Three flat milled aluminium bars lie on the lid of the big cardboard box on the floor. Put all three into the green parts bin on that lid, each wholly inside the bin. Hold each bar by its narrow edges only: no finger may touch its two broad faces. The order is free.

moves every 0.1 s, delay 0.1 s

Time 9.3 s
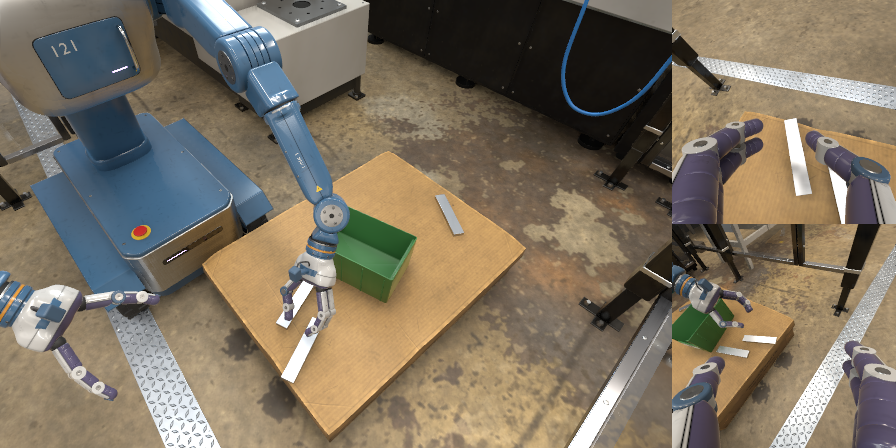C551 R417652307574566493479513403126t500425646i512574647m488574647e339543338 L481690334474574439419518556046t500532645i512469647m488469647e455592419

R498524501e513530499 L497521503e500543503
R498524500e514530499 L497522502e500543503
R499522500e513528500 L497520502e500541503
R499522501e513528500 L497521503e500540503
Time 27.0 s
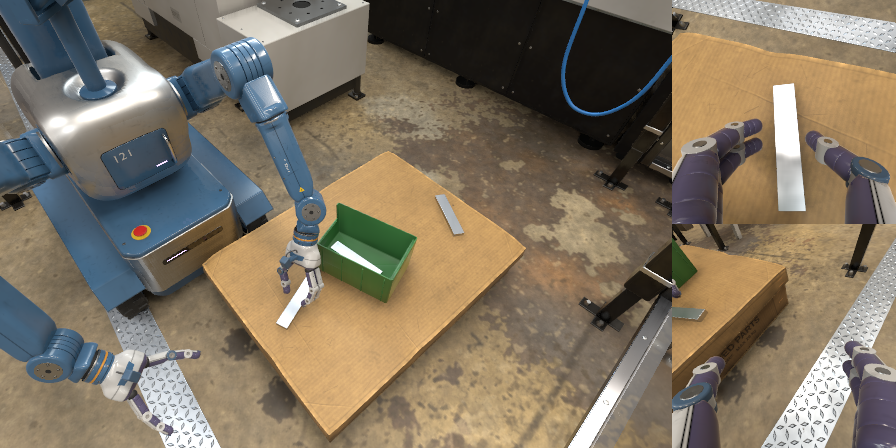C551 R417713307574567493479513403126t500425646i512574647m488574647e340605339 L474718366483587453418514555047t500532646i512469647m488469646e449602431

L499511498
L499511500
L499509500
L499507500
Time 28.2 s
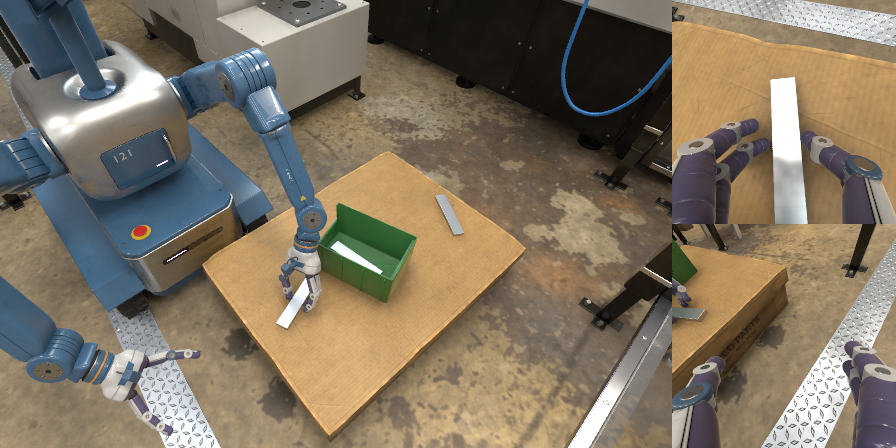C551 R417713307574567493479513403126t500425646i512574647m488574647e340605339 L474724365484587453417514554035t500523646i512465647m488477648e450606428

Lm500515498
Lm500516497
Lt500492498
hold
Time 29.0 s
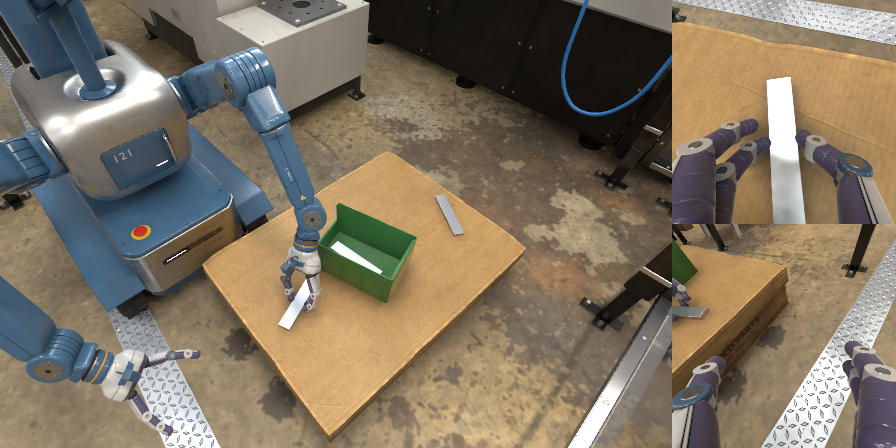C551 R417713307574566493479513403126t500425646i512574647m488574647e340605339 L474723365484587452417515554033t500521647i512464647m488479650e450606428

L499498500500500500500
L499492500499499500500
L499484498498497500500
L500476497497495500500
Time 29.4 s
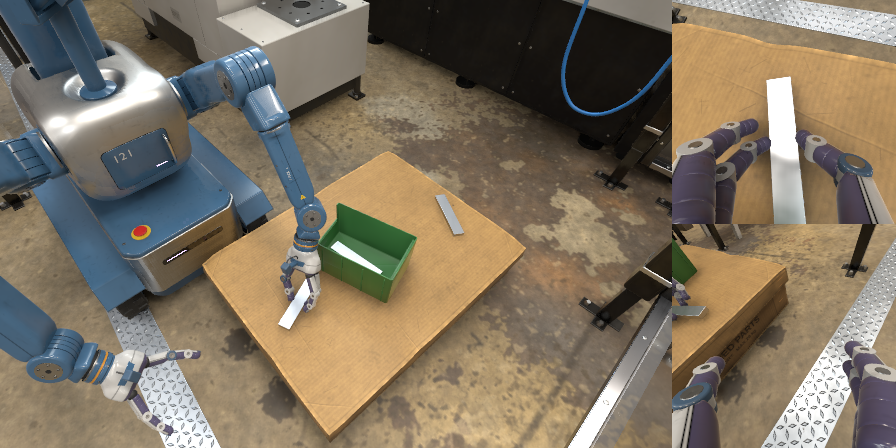C551 R417713307574567493479513403126t500425646i512574647m488574647e340605339 L474722365485586452417515553033t500521647i512464647m488479650e450605429

L502466495494491499500
L504457494492487498500
L506456496491485498500
L506460499491484499500
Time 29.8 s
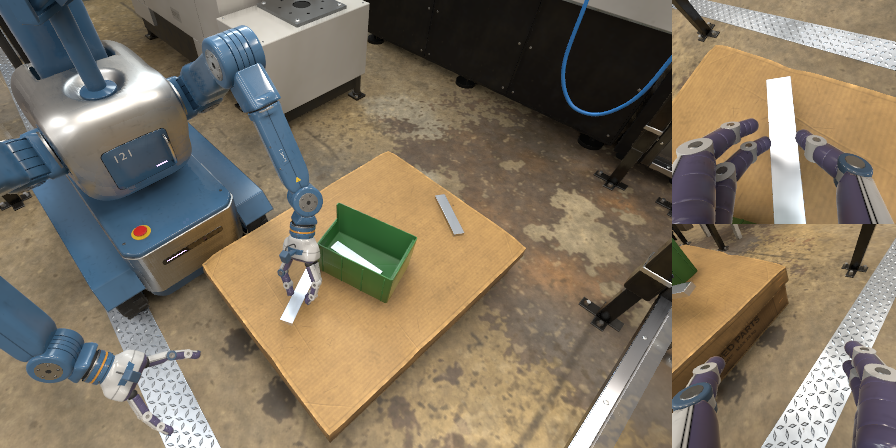C551 R417713307574567493479513403126t500425646i512574647m488574647e340605339 L476708363493582444411520541033t500521647i512464647m488479650e444595433

L507464502491483498500
L508467504492483498500
L510470507493483498500
L512473511493483498500
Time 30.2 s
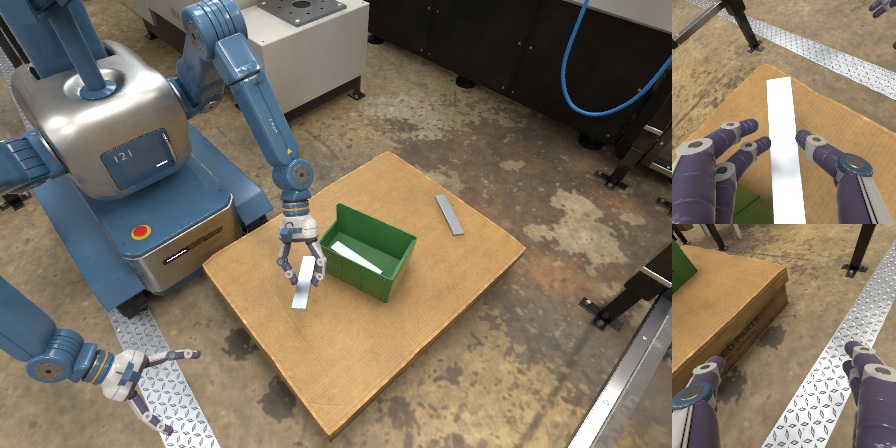C551 R417713307574567493479513403126t500425646i512574647m488574647e340605339 L480692363510574434404526514033t500521647i512464647m488479650e436585440

L514478514494482497500
L514483516495482497500
L515487518496483498500
L516491519497484499500
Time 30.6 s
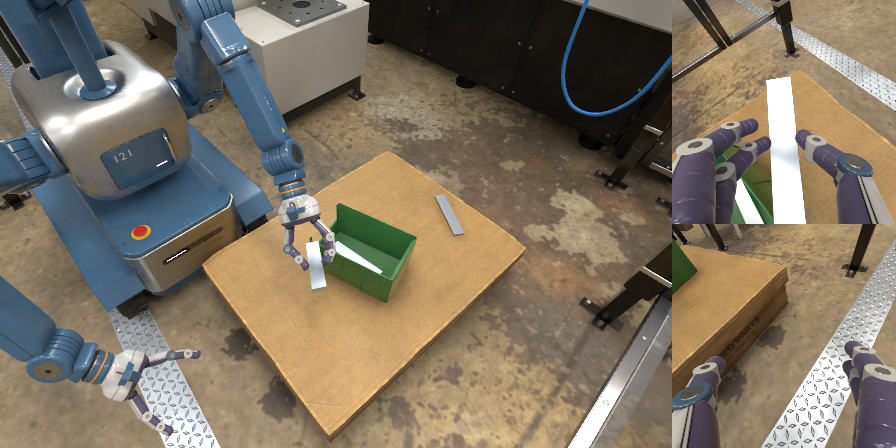C551 R417713307574566493479513403126t500425646i512574647m488574647e340605339 L487682368530567432405529487033t500521647i512464647m488479650e431579445

L517495520498484499500
L517497521499485499500
L517498521500485500500
L517501522500486502500
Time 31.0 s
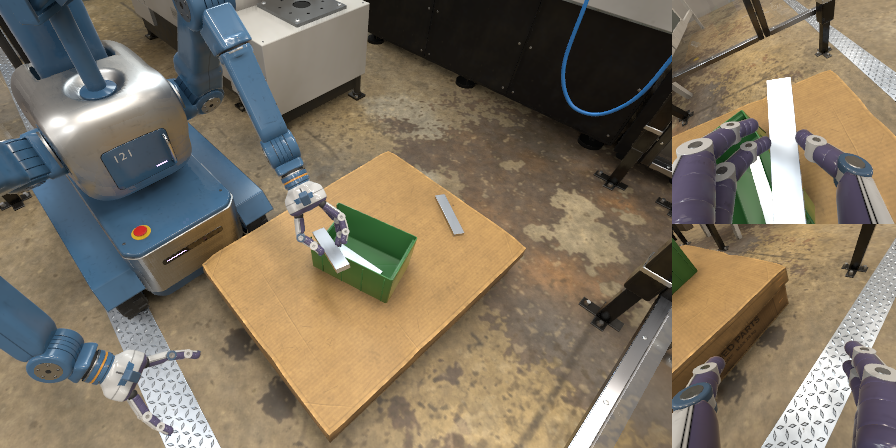C551 R417713307574567493479513403126t500425646i512574647m488574647e340605339 L495679377545565439411529465033t500521647i512464647m488479650e432577451

L517503522501486503500
L517503521501486503500
L517502520501487503500
L516503519501488504500
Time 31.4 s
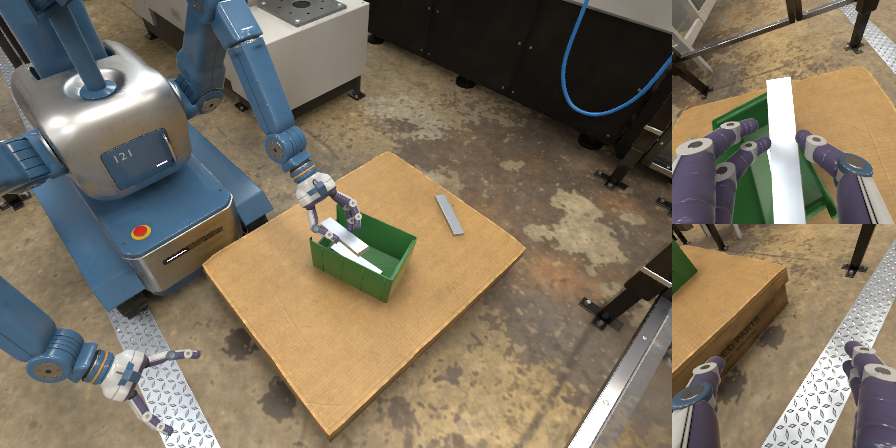C551 R417713307574566493479513403126t500425646i512574647m488574647e340605339 L503680387554567449419526447033t500521647i512464647m488479650e437577457

L515503518501488505500
L514503516501489505500
L511502512501492505500
L508501508501494504500
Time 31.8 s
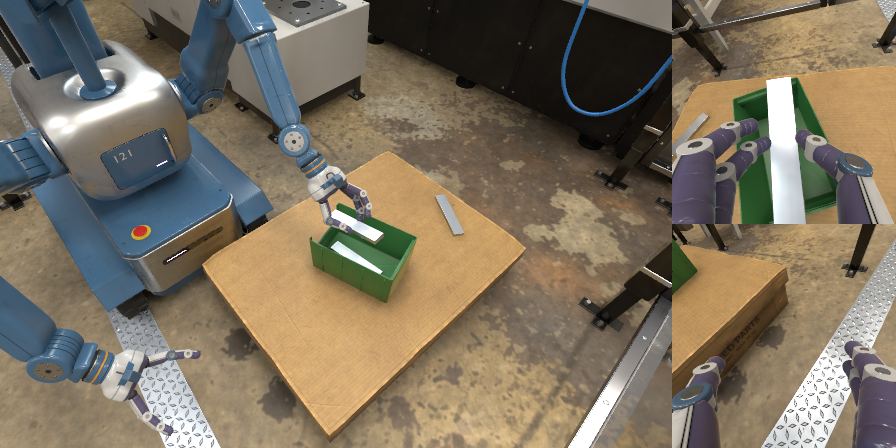C551 R417713307574567493479513403126t500425646i512574647m488574647e340605339 L510681395556572459427520435033t500521647i512464647m488479650e443578463

L504500504
hold
hold
hold
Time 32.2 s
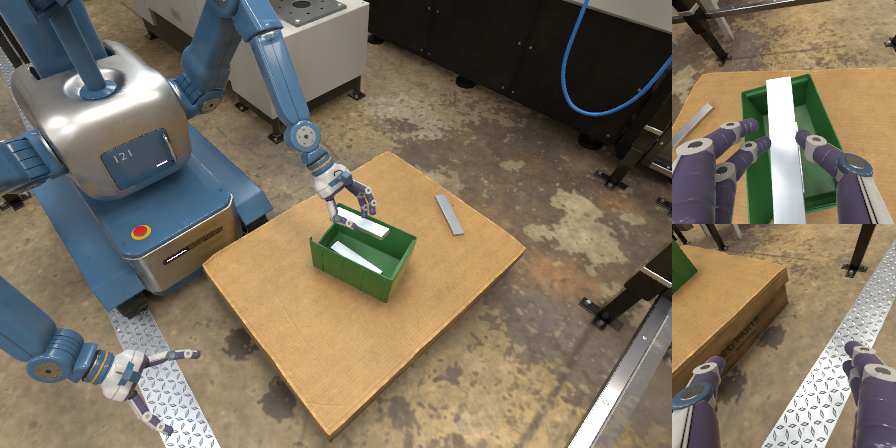C551 R417713307574567493479513403126t500425646i512574647m488574647e340605339 L512681397556574463430518431033t500521647i512464647m488479650e445578465

hold
hold
hold
hold
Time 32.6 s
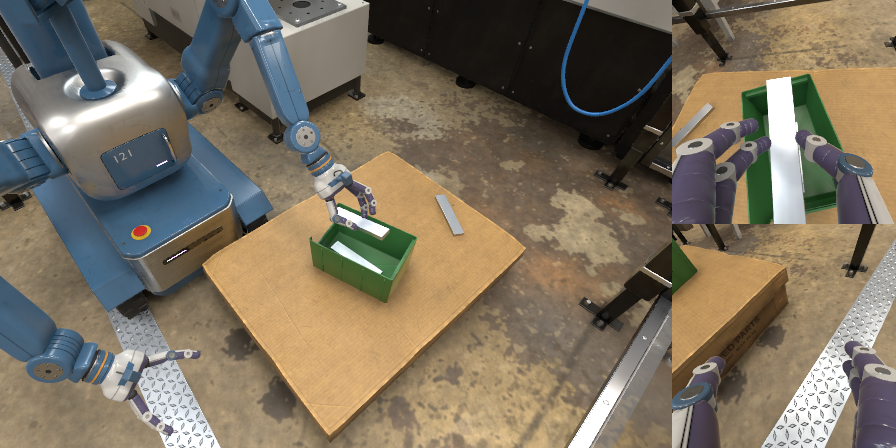C551 R417713307574567493479513403126t500425646i512574647m488574647e340605339 L512681397556574463430518431033t500521647i512464647m488479650e445578465

L498515500
L498531499
L498544500
L499550500
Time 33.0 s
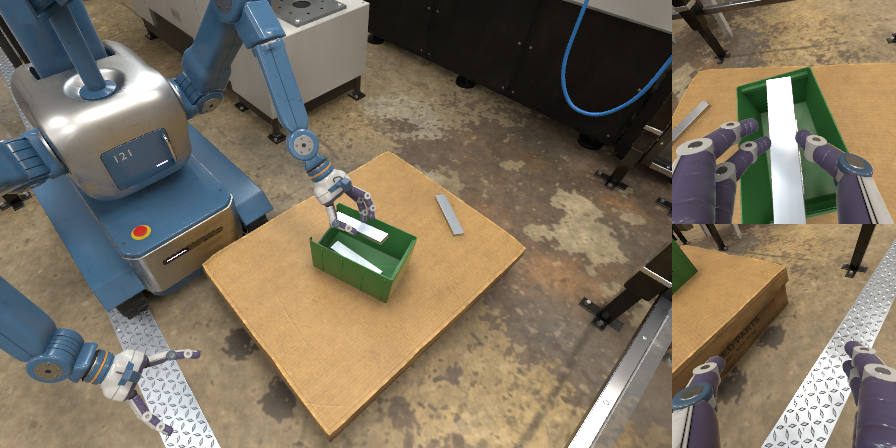C551 R417713307574567493479513403126t500425646i512574647m488574647e340605339 L512688396556574463430518431033t500521647i512464647m488479650e448581461

L499554501
L499551501
L499540501
L499527500
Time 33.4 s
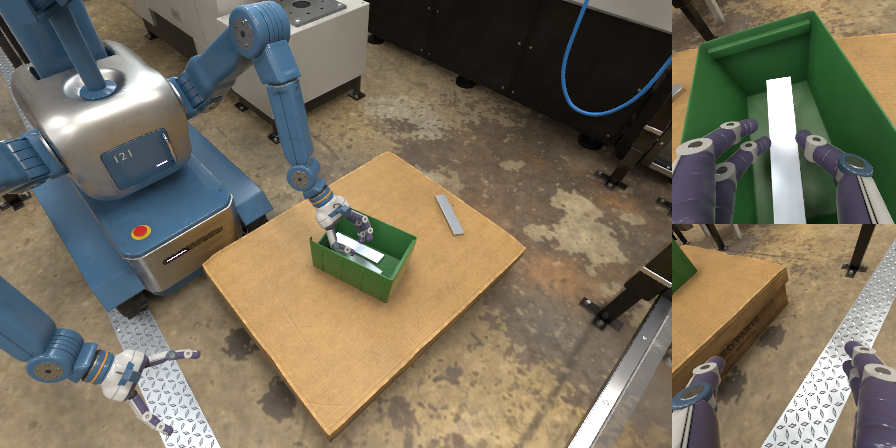C551 R417713307574567493479513403126t500425646i512574647m488574647e340605339 L512710396556574463430518431033t500521647i512464647m488479650e457594450

L499515500
L499508501
L499503501
L499502501
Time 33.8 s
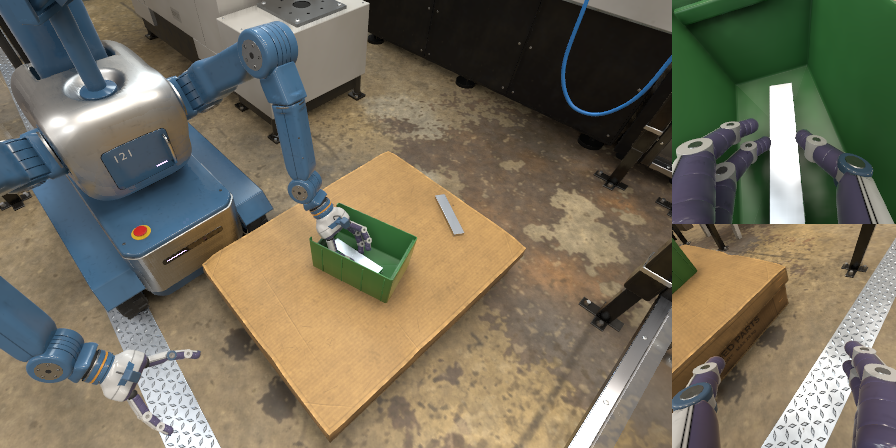C551 R417713307574567493479513403126t500425646i512574647m488574647e340605339 L512719396556574463430518431033t500521647i512464647m488479650e460600446

L500501500
hold
hold
Lt500494498m500511497
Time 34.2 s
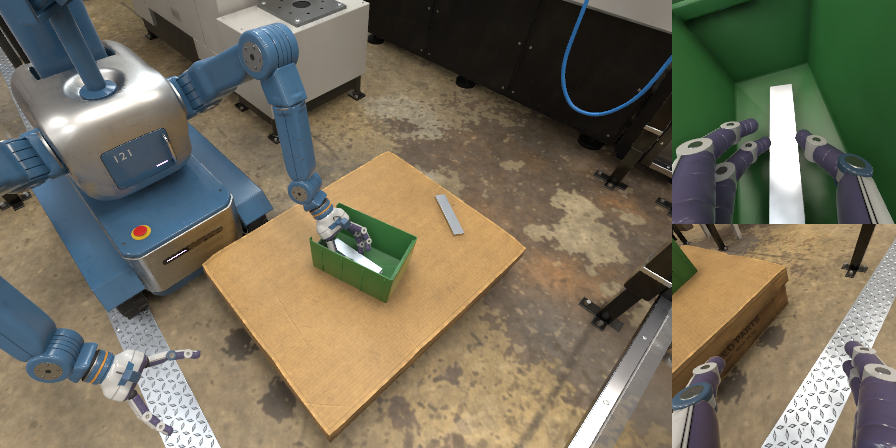C551 R417713307574566493479513403126t500425646i512574647m488574647e340605339 L512719396556574463430518431033t500521647i512464647m488479650e461600445

Lt500498499m500504499
L499499500t500501500i500499500m500499500
L499498500t500503500i500496500m500497500
L500498500t500505500i500494500m500495499
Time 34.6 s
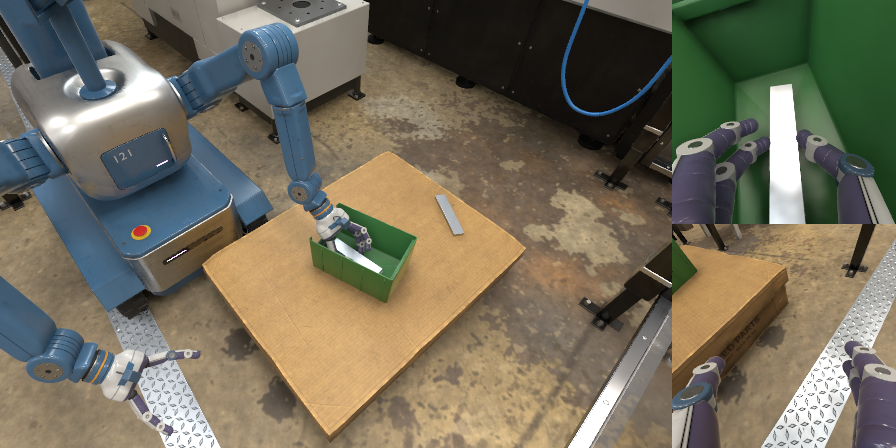C551 R417713307574567493479513403126t500425646i512574647m488574647e340605339 L512719396556574463430518431035t500522647i512464647m488478650e460600445

Lt500513499i500491500m500484497
Lt500510499i500496500m500489497
Lt500505499i500501500m500494498
Lt500500499i500506500m500501499
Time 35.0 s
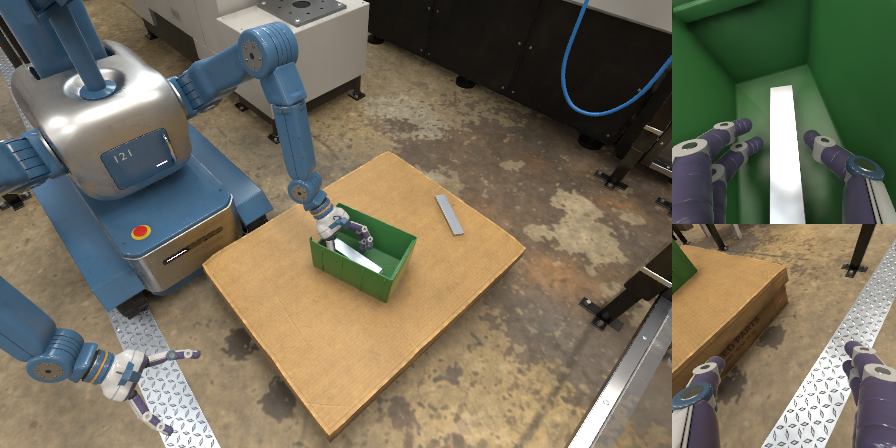C551 R417713307574567493479513403126t500425646i512574647m488574647e340605339 L512719396556574463430518431054t500533647i512457647m488467648e460600446

Li500509500m500503499
Li500510500
L499496501
L500489501
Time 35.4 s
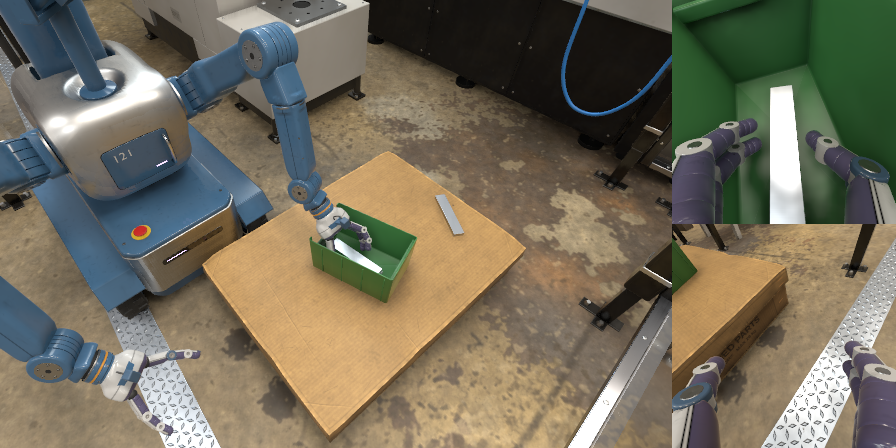C551 R417713307574567493479513403126t500425646i512574647m488574647e340605339 L512719396556574463430518431049t500533646i512465647m488468647e460600446

L500478500
L500467500
L501457499500502498500
L503452498499505495500
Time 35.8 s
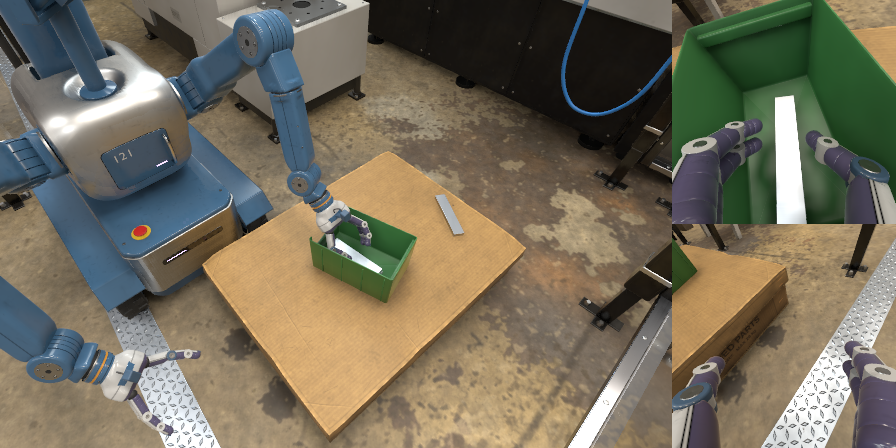C551 R417713307574567493479513403126t500425646i512574647m488574647e340605339 L512710397556574463430518431047t500532646i512469647m488468647e457594450

L510454494496508493500
L520462488492510492500
L531473485488509492500
L537481487485506494500
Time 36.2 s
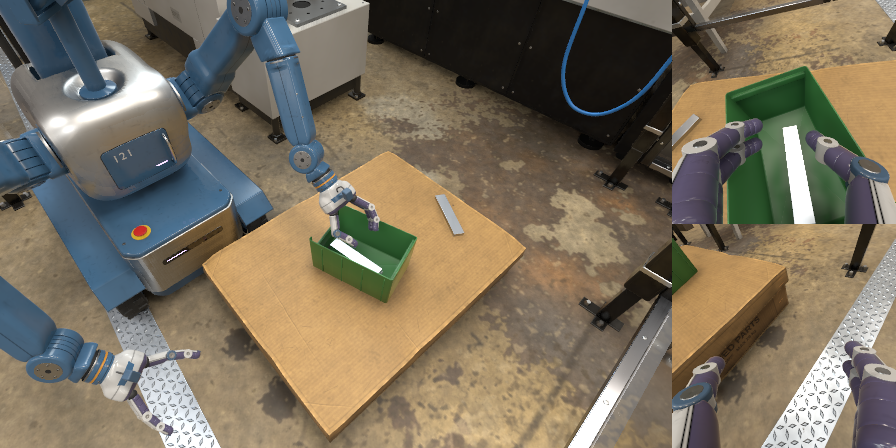C551 R417713307574566493479513403126t500425646i512574647m488574647e340605339 L517691393558566452424521438047t500532646i512469647m488468647e456586463

L540488492485505496500
L542493498487504497500
L542497505489502497500
L542500512490502498500
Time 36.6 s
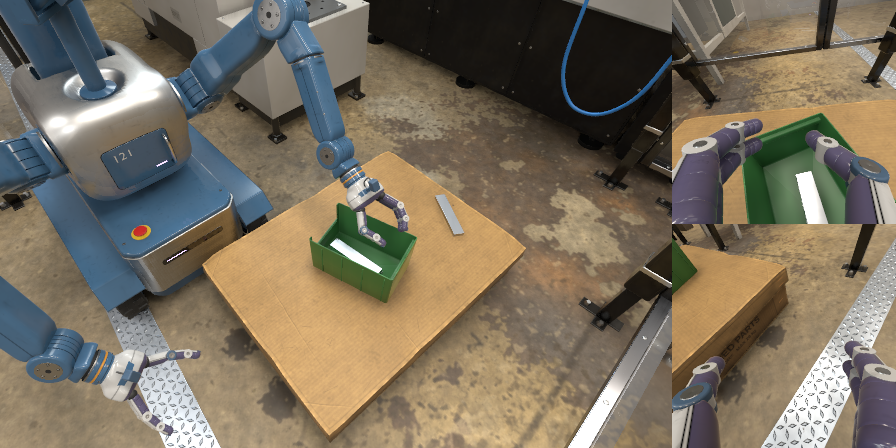C551 R417713307574567493479513403126t500425646i512574647m488574647e340605339 L534685388557551435421513441047t500532646i512469647m488468647e467595472

L540503517492502498500
L538506520495502498500
L536507522497502497500
L532508524499502497500
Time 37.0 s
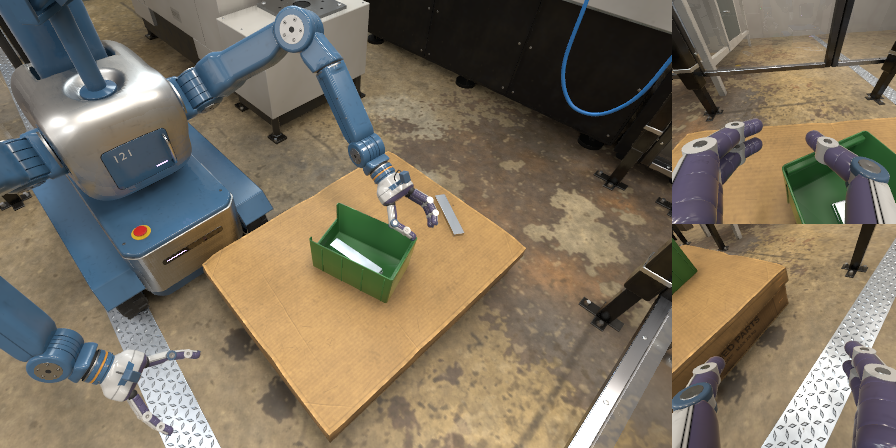C551 R417713307574567493479513403126t500425646i512574647m488574647e340605339 L552686394556542428419508442047t500532646i512469647m488468647e475606480

L530509525500503498500
L528511527502503498500
L528515531505503499500
L527517534506503500500
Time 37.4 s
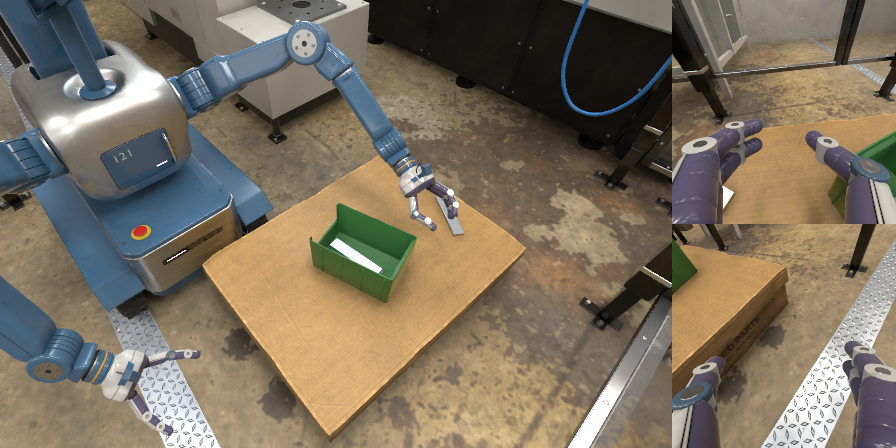C551 R417713307574567493479513403126t500425646i512574647m488574647e340605339 L567690405553540426417511446047t500532646i512469647m488468647e480616483

L526520538507502500500
L524524541509502500500
L521526541509501501500
L517528542509501502500
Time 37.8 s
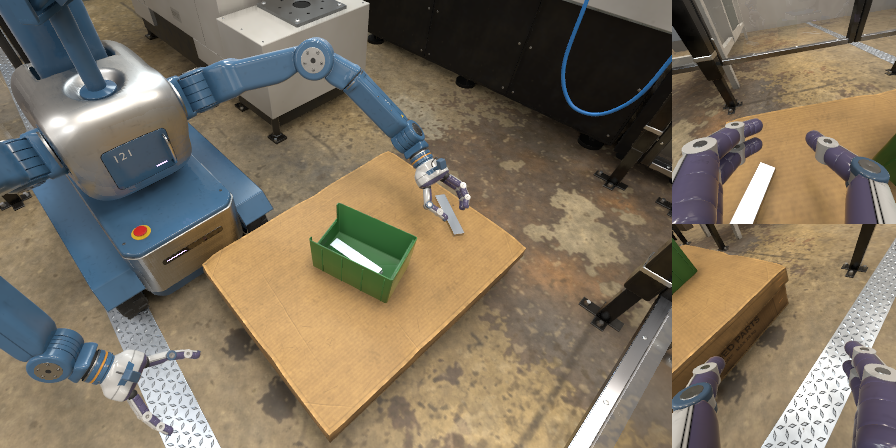C551 R417713307574567493479513403126t500425646i512574647m488574647e340605339 L579699420550548428414516451047t500532646i512469647m488468647e483626485

L512528539508501502500
L507527533507501501500
L503524523505501500500
L499519512503501500500
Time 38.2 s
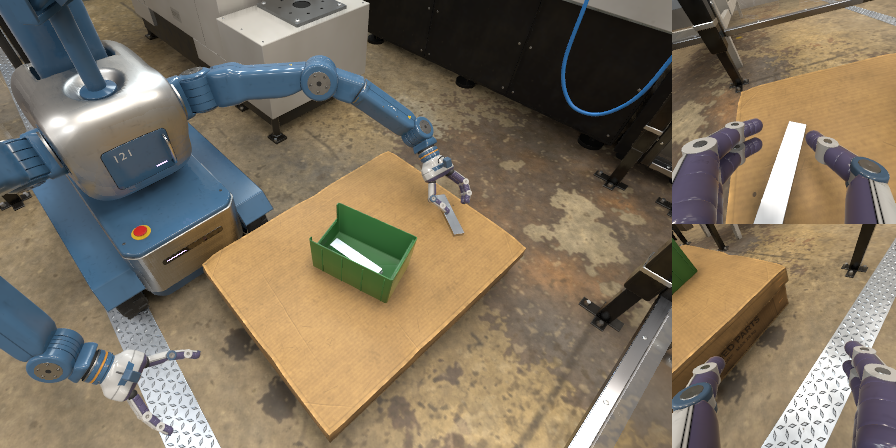C551 R417713307574567493479513403126t500425646i512574647m488574647e340605339 L585712437547557433413519455047t500532646i512469647m488468647e486639484

L497512504
hold
hold
hold
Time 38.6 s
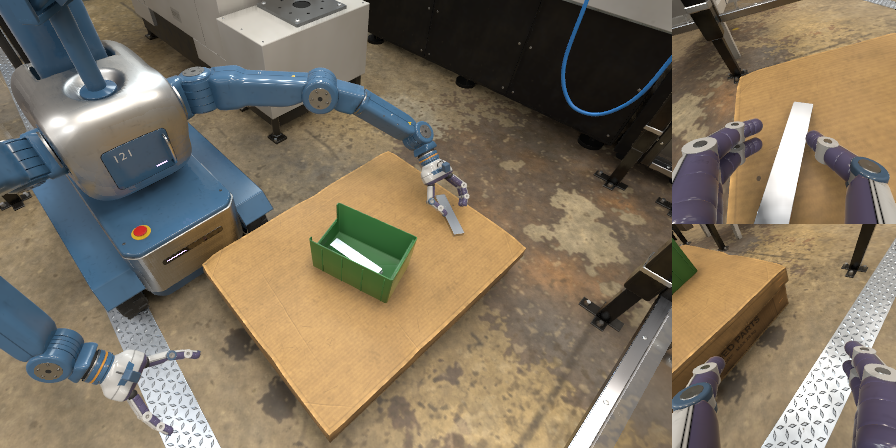C551 R417713307574567493479513403126t500425646i512574647m488574647e340605339 L586718440546559434412520457047t500532646i512469647m488468647e486646482

hold
hold
L497497502
hold
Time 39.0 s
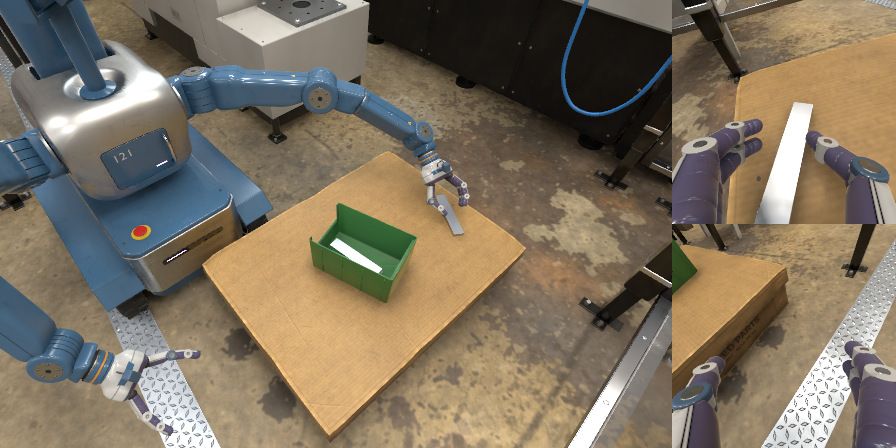C551 R417713307574567493479513403126t500425646i512574647m488574647e340605339 L586718440546559434412520457047t500532646i512469647m488468647e486646482

hold
hold
L494503501
L493508501500499500500
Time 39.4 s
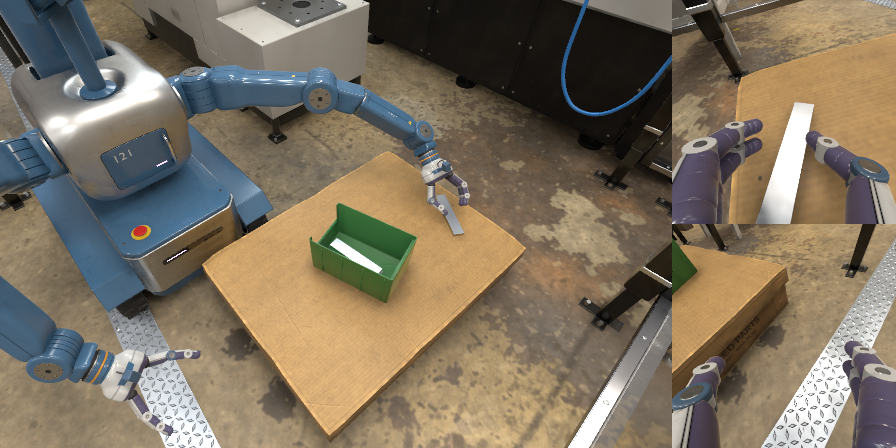C551 R417713307574567493479513403126t500425646i512574647m488574647e340605339 L586718440546559434412520457047t500532646i512469647m488468647e486646483

L494510501
L495508501
L496507501
L496504501
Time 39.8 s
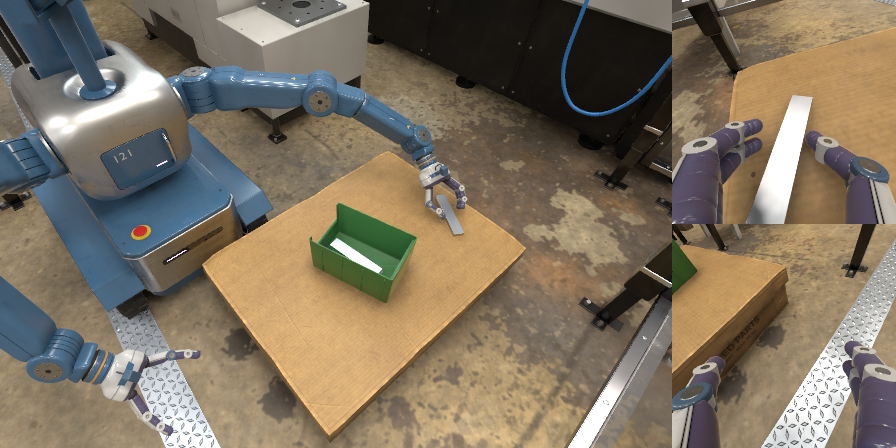C551 R417713307574567493479513403126t500425646i512574647m488574647e340605339 L585722440546559434412519456047t500532646i512469647m488468647e486648482

L496502500
hold
hold
L495499501
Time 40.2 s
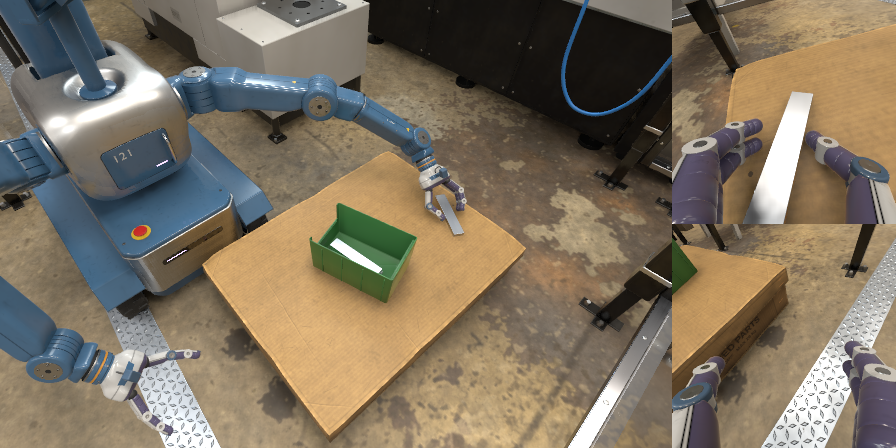C551 R417713307574566493479513403126t500425646i512574647m488574647e340605339 L586724440546559434412519456047t500532646i512469647m488468647e486651481

hold
hold
Li500495500m500509500
Lt500496500m500510502
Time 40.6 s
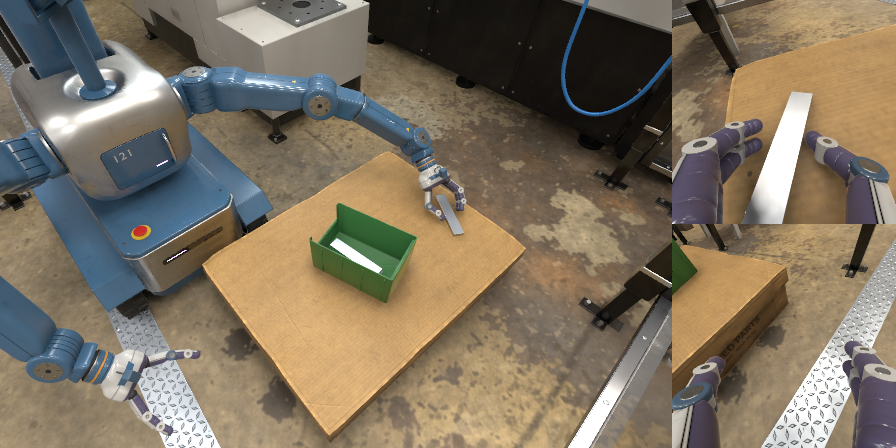C551 R417713307574566493479513403126t500425646i512574647m488574647e340605339 L585724440546559434412519456046t500532646i512469647m488468647e486650481

Lt500483500m500510502
Lm500511501
Lm500514499
Lt500492499m500516498
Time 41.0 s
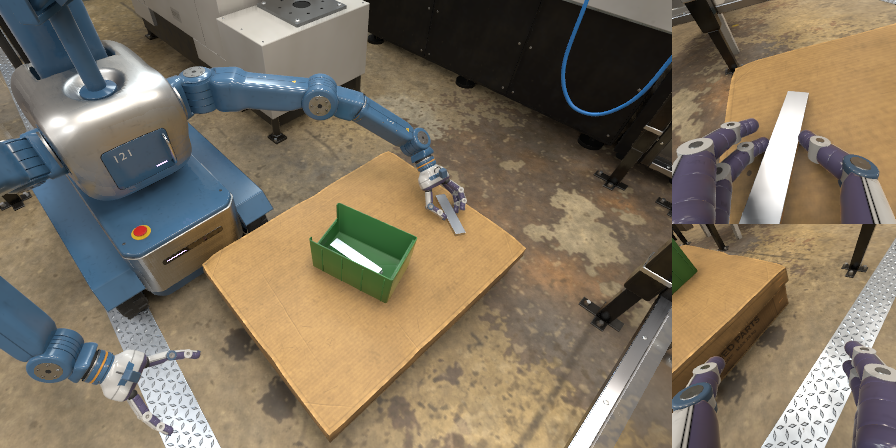C551 R417713307574567493479513403126t500425646i512574647m488574647e340605339 L585724440546559434412519456035t500522647i512464647m488476649e486650481

Lm500517496
Lt500492498m500516496
Lm500515496
hold
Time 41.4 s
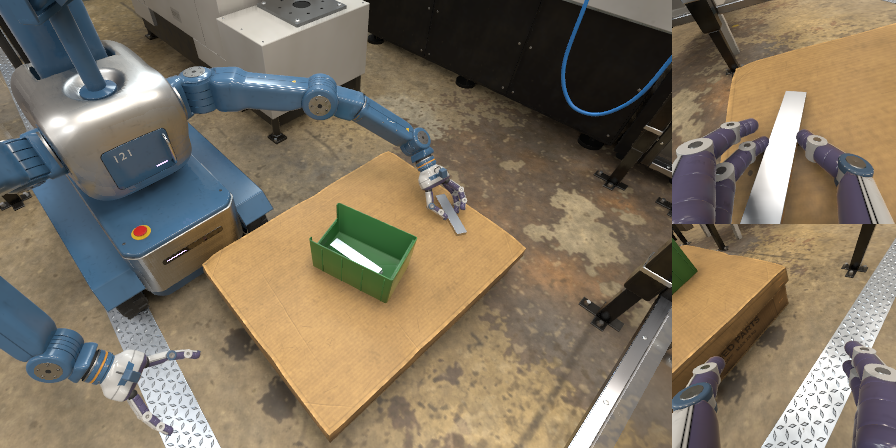C551 R417713307574566493479513403126t500425646i512574647m488574647e340605339 L585724440546559434412520456035t500522647i512464647m488477651e486650481

hold
L496494500
L496489498499499500500
L496482494
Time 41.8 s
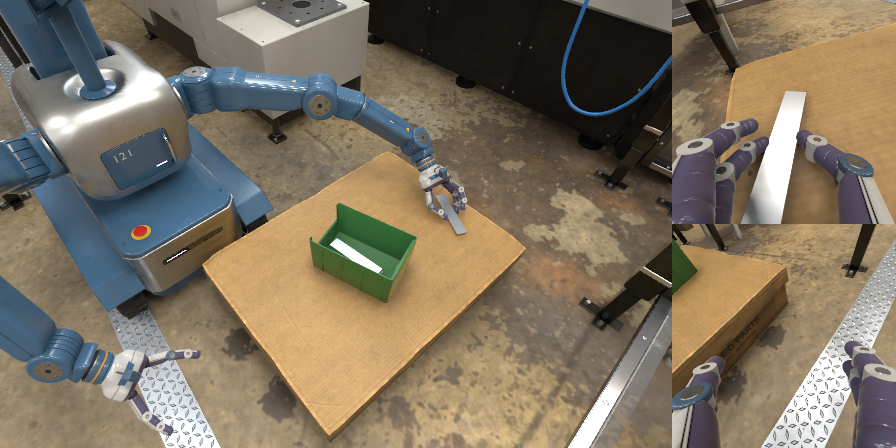C551 R417713307574567493479513403126t500425646i512574647m488574647e340605339 L585724440546559434412520456035t500522647i512464647m488477651e486649481

L494477488498499499500
L490471476496499498500
L487467466494499499500
L483466462494499499500
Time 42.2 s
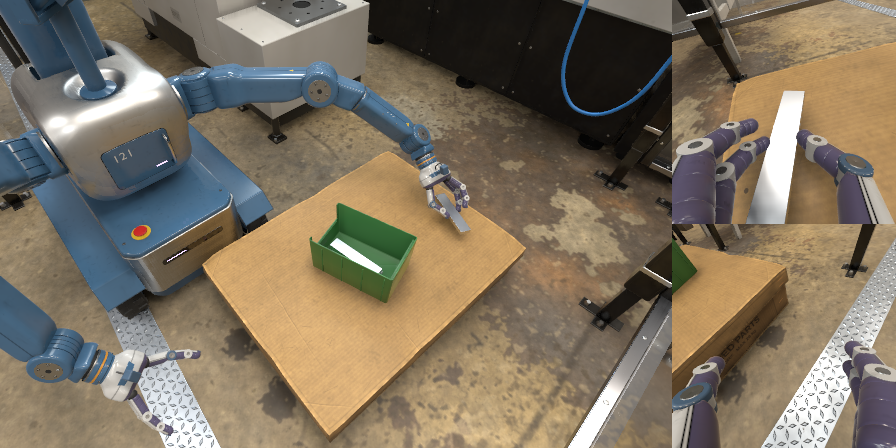C551 R417713307574567493479513403126t500425646i512574647m488574647e340605339 L584715433548556432413519454034t500522647i512464647m488478650e486639482

L480467460494500498500
L478468461493500498500
L475468460493499499500
L473468462493499499500
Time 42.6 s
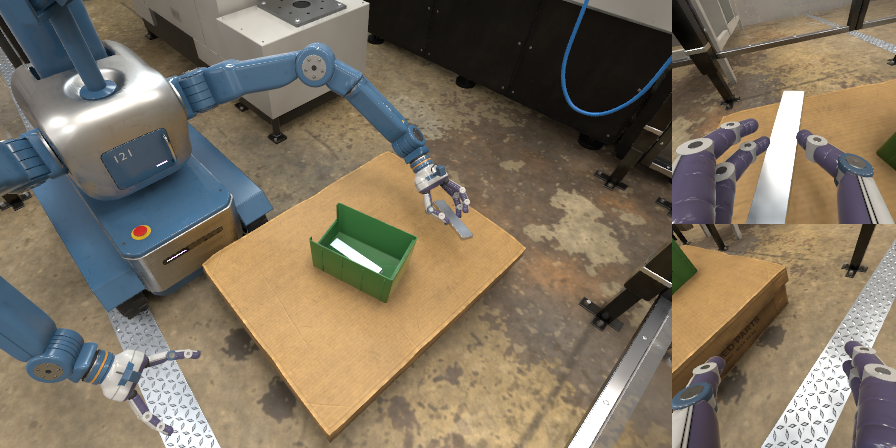C551 R417713307574567493479513403126t500425646i512574647m488574647e340605339 L576701416550548428414516452034t500522647i512464647m488478650e483626482

L471470464493498499500
L468474467494497500500
L466477469495497501500
L467481475496497501500
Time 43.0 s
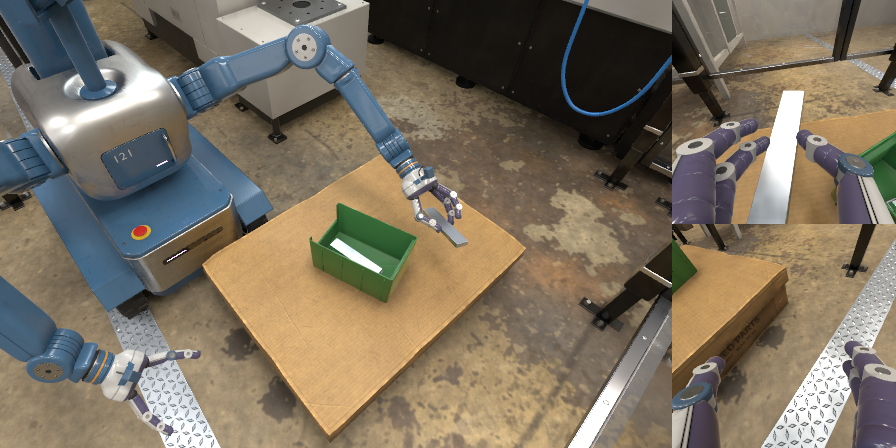C551 R417713307574567493479513403126t500425646i512574647m488574647e340605339 L564689400553541426416512447034t500522647i512464647m488478650e479614480

L467485479497496501500
L467489484499496502500
L465492487501495502500
L464495491503495502500
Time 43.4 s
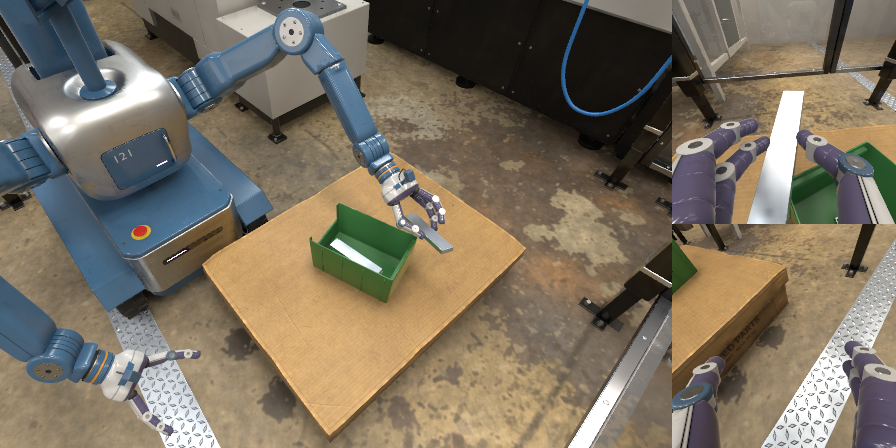C551 R417713307574567493479513403126t500425646i512574647m488574647e340605339 L551682390556540427419508442034t500522647i512464647m488478650e474604477

L463498495505495503500
L460501500507494503500
L457503504509493503500
L454505510510493502500
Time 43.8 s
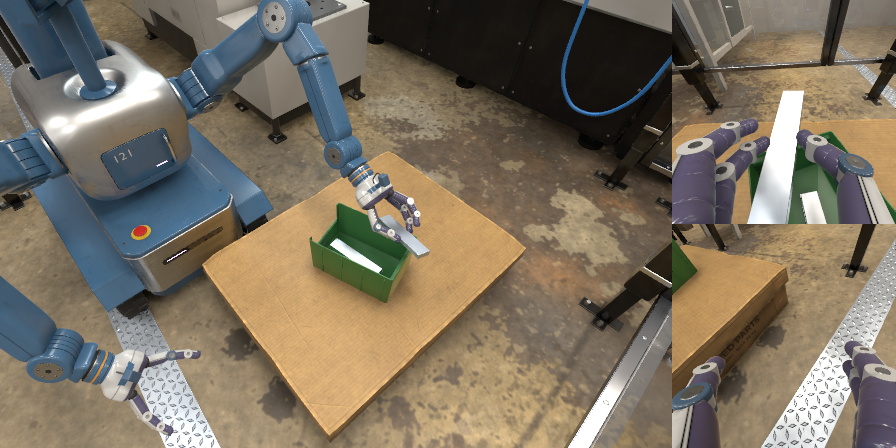C551 R417713307574567493479513403126t500425646i512574647m488574647e340605339 L535682388560547435424510436034t500522647i512464647m488478650e466594472

L451507515511492502500
L458506518510492501500
L468503516508493499500
L482501510505496499500
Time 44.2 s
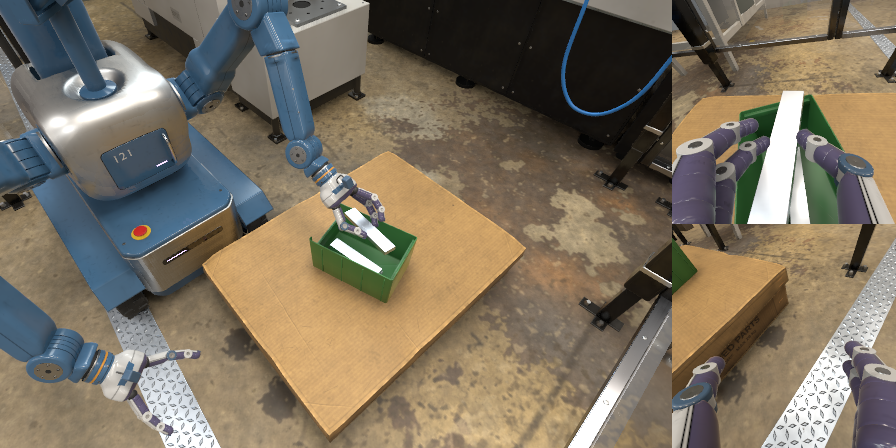C551 R417713307574566493479513403126t500425646i512574647m488574647e340605339 L516685394566557451431518430034t500522647i512464647m488478650e453584464

hold
hold
hold
L498514499500499500500
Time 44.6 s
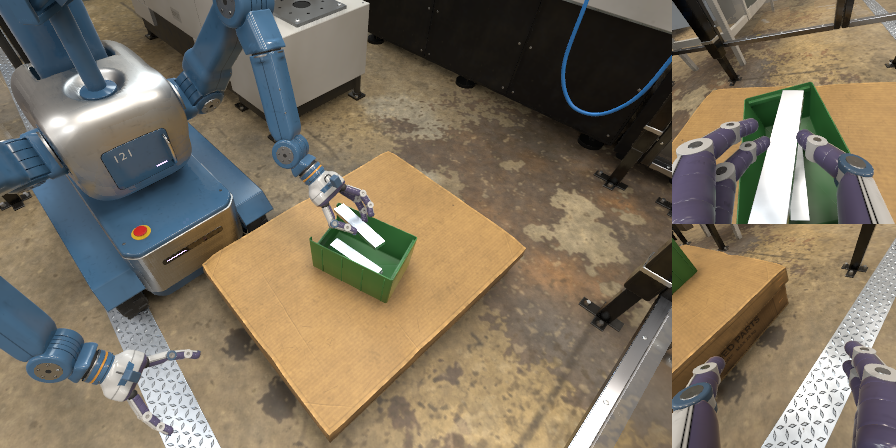C551 R417713307574567493479513403126t500425646i512574647m488574647e340605339 L512685397568559455434522428034t500522647i512464647m488478650e448581461

L497530498500498500500
L498544498
L499550499
L499547500
